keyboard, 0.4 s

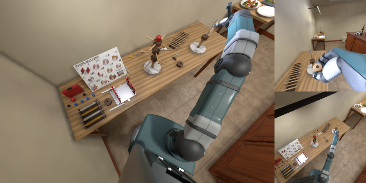R 582 415 727, -22 71 67, 95 0 31, 23, tips 16 27 124, 24 64 126, 7 65 125. Base. Camera 1737, 0 90 43, 100 0 0

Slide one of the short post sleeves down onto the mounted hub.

> a2 w1 x15 B 5 0 -2.6
